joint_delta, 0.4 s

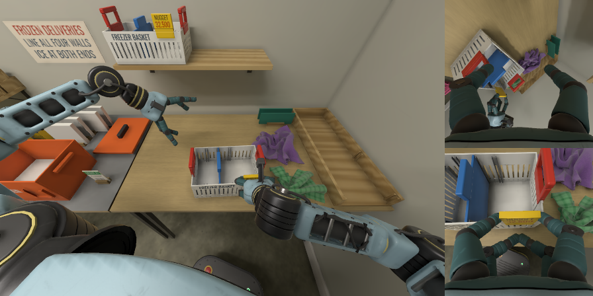R joints 55 25 -80 135 22 -98 161, 383 19 127, 61 23 -75, 37 -93 2, 52, tips 18 -32 130, 19 36 131, -19 5 123, -19 -4 123. L joints 85 95 -75 120 -68 58 6, 464 301 250, 47 -49 -73, 80 -11 59, 79, tips 18 48 131, 19 -47 131, -19 -81 124, -19 80 124. Torso joints 691. Base. Head 20 48. Camera 126 29 569, 62 23 -75, 35 -94 0

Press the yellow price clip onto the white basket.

R469509490487464524490485t500547476i496436451m500466469r500534469 L500495500496499502501499t500500500i500500500m500500500r500500500 B500500500 E500500
